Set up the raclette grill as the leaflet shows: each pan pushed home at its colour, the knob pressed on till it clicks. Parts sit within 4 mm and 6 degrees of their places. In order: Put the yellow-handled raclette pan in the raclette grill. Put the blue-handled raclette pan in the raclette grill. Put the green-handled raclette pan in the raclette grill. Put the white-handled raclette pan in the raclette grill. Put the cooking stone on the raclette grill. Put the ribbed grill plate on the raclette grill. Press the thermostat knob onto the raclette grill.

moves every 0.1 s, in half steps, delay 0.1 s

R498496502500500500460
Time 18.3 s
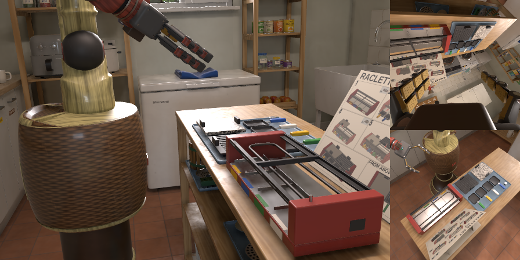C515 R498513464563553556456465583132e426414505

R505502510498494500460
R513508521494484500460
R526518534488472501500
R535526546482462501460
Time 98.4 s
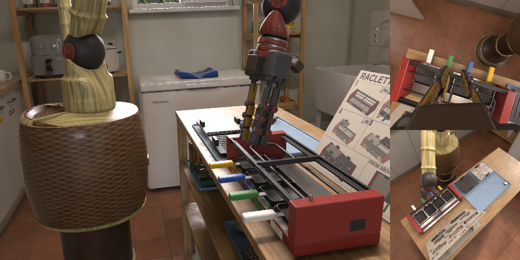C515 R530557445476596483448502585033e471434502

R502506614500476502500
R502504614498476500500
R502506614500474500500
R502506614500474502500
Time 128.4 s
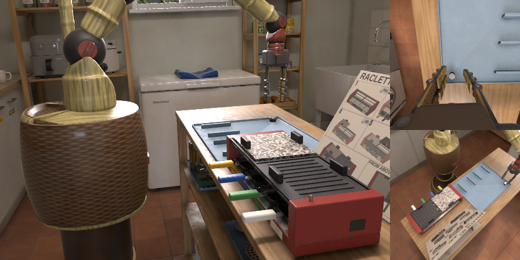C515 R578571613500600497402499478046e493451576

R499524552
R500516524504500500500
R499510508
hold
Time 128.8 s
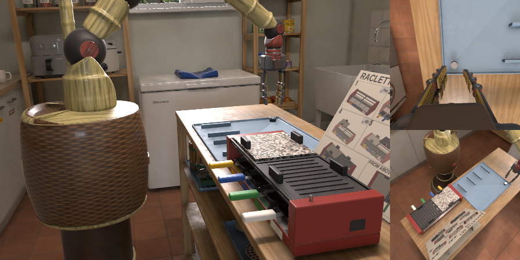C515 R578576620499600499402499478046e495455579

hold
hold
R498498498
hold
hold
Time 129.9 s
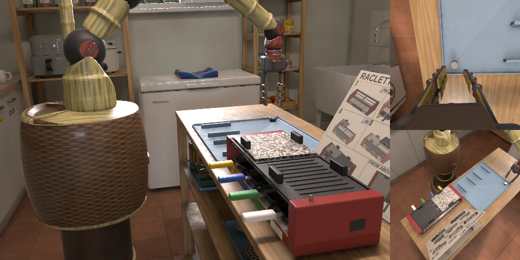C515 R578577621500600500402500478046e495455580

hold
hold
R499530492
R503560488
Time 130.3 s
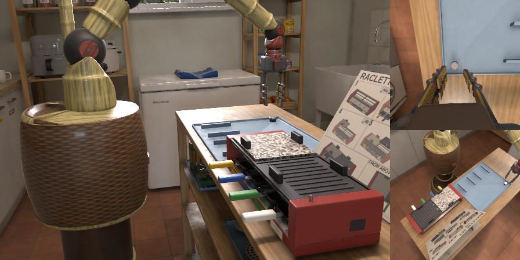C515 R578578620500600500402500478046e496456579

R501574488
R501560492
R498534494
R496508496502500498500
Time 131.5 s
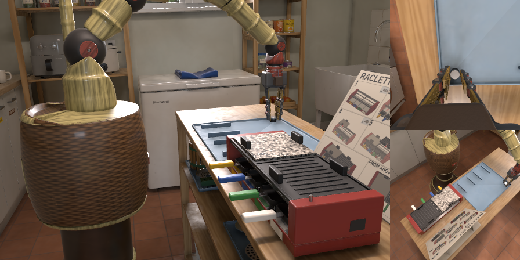C515 R579591619500600500402500478026e499463580

hold
hold
hold
R496462494
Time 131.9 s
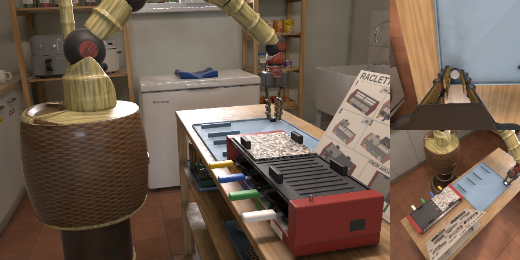C515 R579591619500600501402500478025e499463580

R493430484500502500500
R487418455500510498500
R477436421500518500500
R471452402500524502500
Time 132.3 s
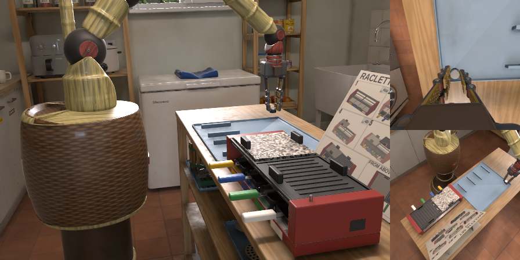C515 R577580613501600501401501483025e495455577

R471462394498526502500
R469470392498526502500
R469472394498524502500
R469474394500526502500
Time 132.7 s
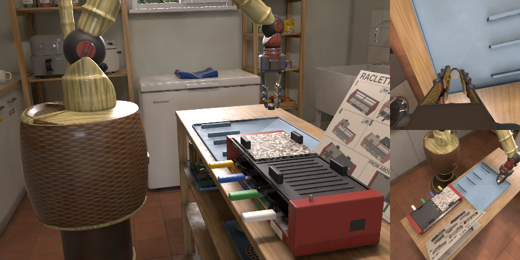C515 R571572591501600501400501501025e489443565

R469474392498526500500
R467476390498526500500
R469476392498526502500
R469476392500526502500
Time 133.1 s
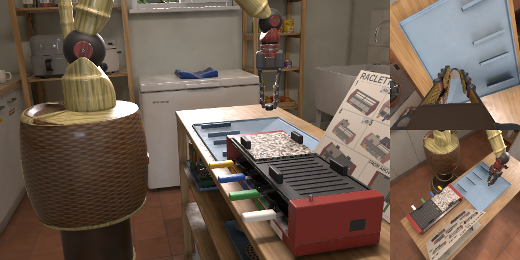C515 R563567566501600501402500522025e480433551

R469478392500524502500
R469478392498524500500
R471478392498526500500
R473478392498524500500
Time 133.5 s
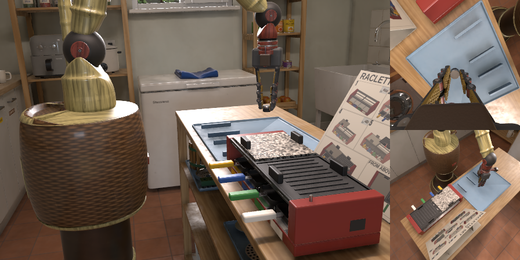C515 R557562544501600501408500539025e474427541

R477480389498522502500
R479482389498522502500
R481484389498520500500
R483486389498518500500
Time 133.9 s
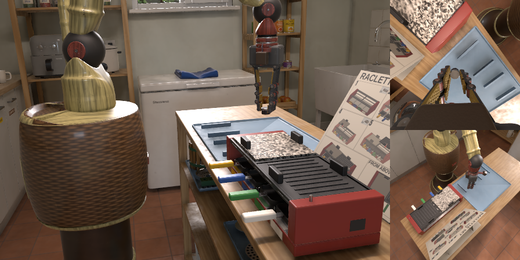C515 R553560524500600501415500552025e470425534

R483488389498518500500
R487490389498518500500
R489490389498516500500
R491492388498514500500
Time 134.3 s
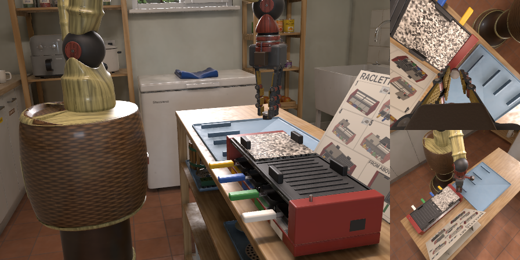C515 R549558500501600501422500562025e468425524

R493494388498514500500
R495496390498512500500
R497496390498512500500
R497496390498510500500
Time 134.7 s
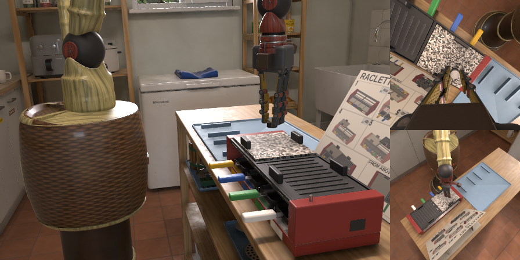C515 R548557477501600502428499570025e469427514

R497496390498510500500
R497496390498512498500
R497496390498512498500
R495498390498510500500
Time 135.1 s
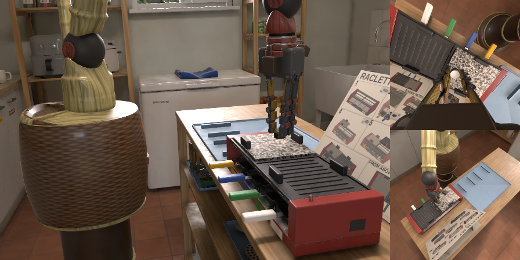C515 R548557450501600502435499576025e472433500

R495496390498510500500
R497496390498512500500
R497496390498512500500
R495498390498512500500
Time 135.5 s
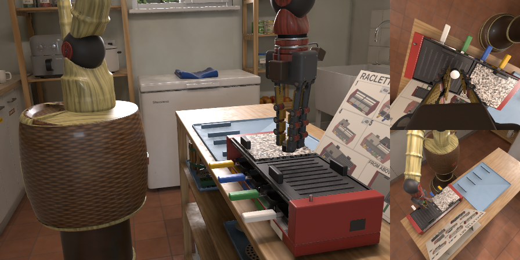C515 R547557427500600502442499581025e475441487

R495496390498510498500
R495496390498510498500
R495496396498510498500
R497498418498510500500
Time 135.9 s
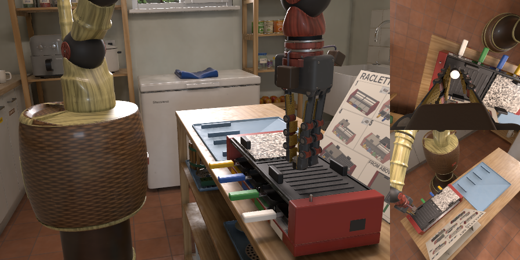C515 R546557406501600502447499585025e476449477

R498496444
R498494466496504498500
R497494480
R495496490
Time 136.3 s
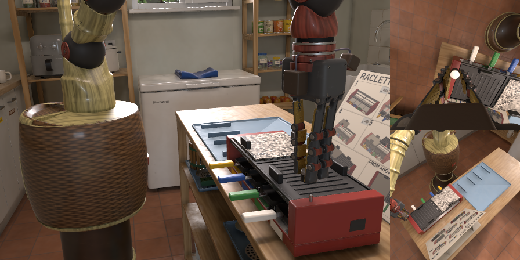C515 R546557394501600501451500587025e477457469

R496496496500500500500
hold
hold
R498496502
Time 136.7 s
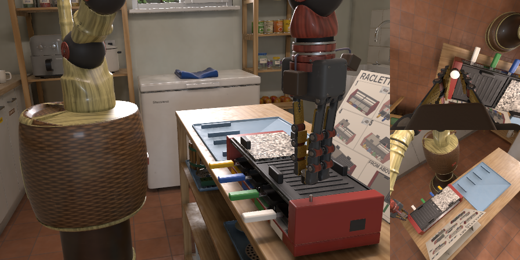C515 R546557393501600500451500587025e477458469

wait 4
R496496504
R496496506
R496496506
hold
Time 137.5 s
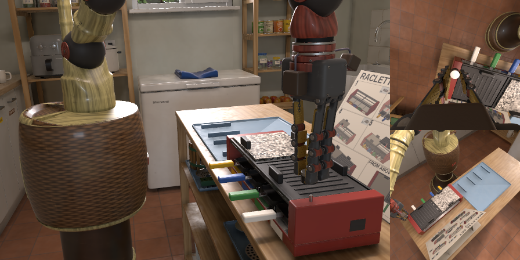C515 R546557394501600500451500587025e477458469

hold
R500506506
R505516510
R507522514
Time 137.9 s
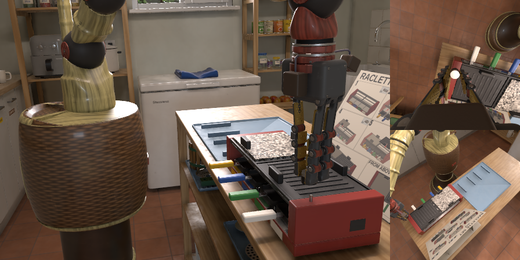C515 R546558394501600501451500587025e478458469

R507518512
R503512508
R498510504
R496508502
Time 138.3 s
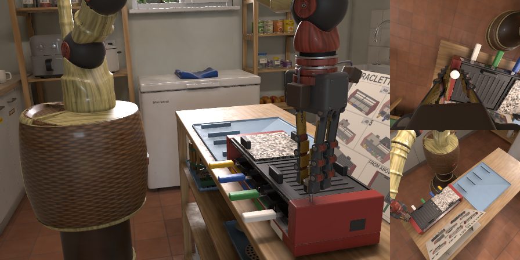C515 R548563396501600500451500587025e479460469

R496508500
R498506500
R498506502
hold
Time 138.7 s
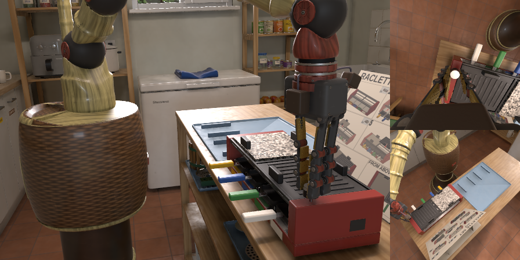C515 R548565396501600501451500587025e479461469

R498500502
hold
hold
hold
R496502502
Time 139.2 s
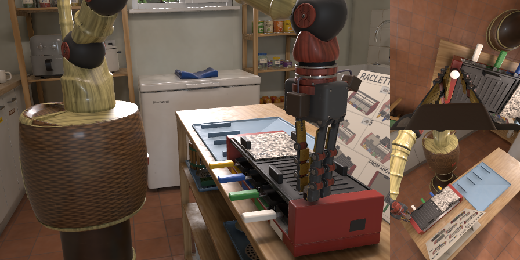C515 R548566396501600500451500587025e480461469

R496510502
R496514502
R498512502
R498516502
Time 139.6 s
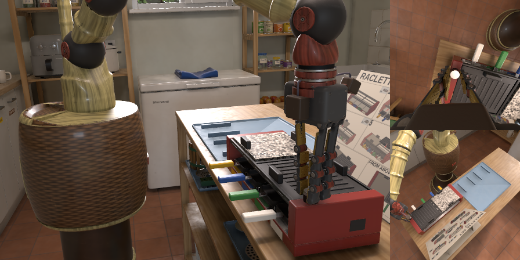C515 R548567396501600500451500587025e480462468

R496520502
R496520502
R496518502
hold
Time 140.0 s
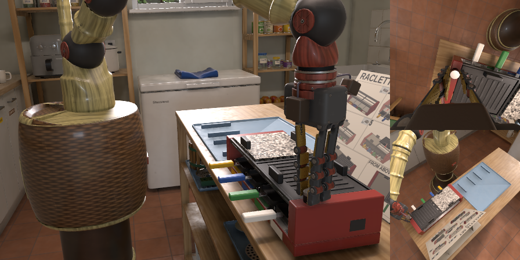C515 R548568396501600501451500587025e480463468

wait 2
R496510502
R496502502
R496496502
R496492502
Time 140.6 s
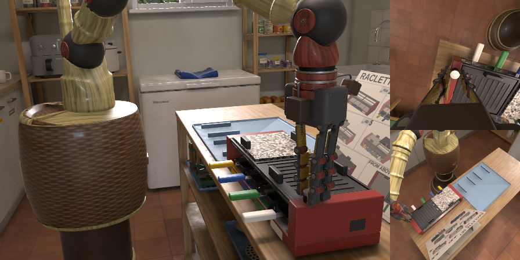C515 R548568396501600501451500587025e480463468

R496490502
hold
hold
hold
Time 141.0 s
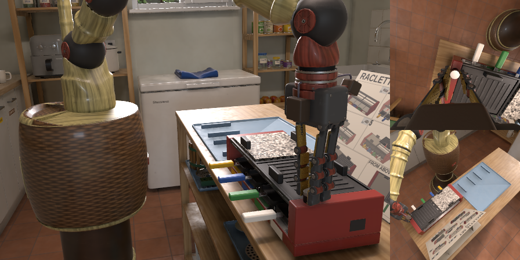C515 R548568396501600501451500587025e480462468

hold
R496490502498500500517
hold
hold
R496490502500500500500
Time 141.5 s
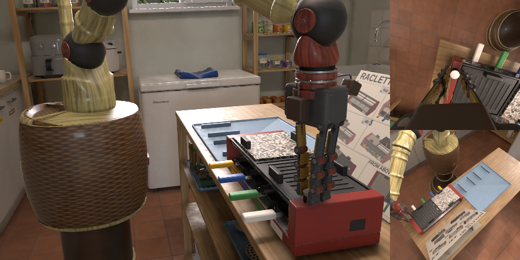C515 R548568396501600500451500587025e480462469

hold
hold
hold
hold
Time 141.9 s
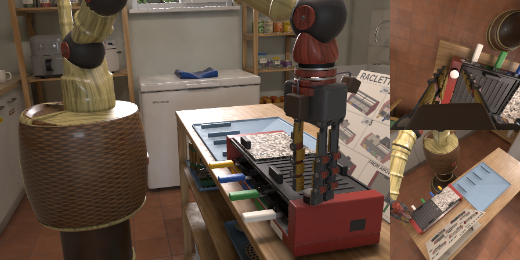C515 R548567396501600500451500587042e480462468

hold
hold
R496466502
R494434504498500498500
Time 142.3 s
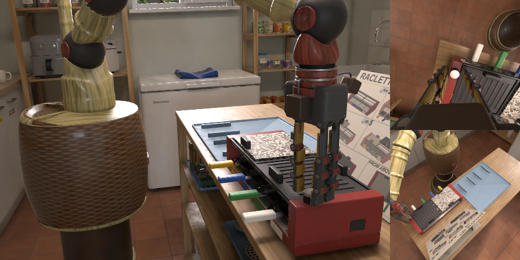C515 R548567396500600500451500587042e480462468

R485410515491500493500
R472410530487500489500
R464416538483500483500
R463430541481500481500
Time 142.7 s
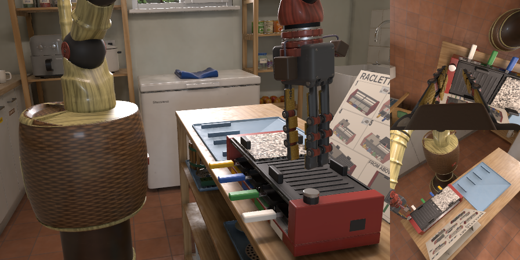C515 R544548400509599491452512587042e470442479

R466450534485500485500
R476466524489500489500
R485480513494500494500
R490488507
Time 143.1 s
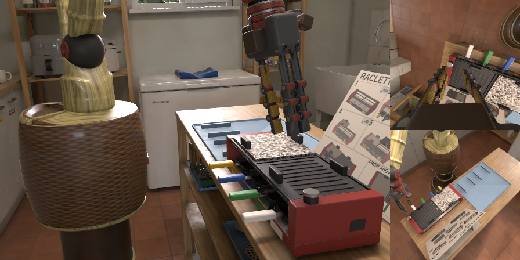C515 R539541406518597482453524585042e462432488

R494490504500500498500
hold
hold
hold
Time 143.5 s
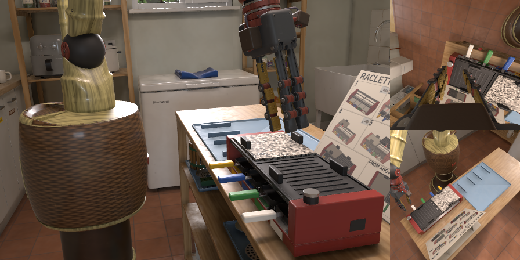C515 R538540406518597482453525585042e460430490

hold
hold
hold
hold
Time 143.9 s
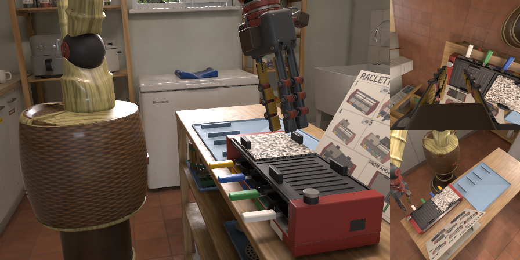C515 R538540406518597482453525585042e460430490

hold
hold
hold
hold
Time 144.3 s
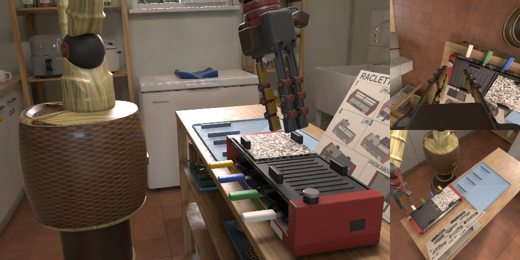C515 R538540406518597482453525585042e460430490

done
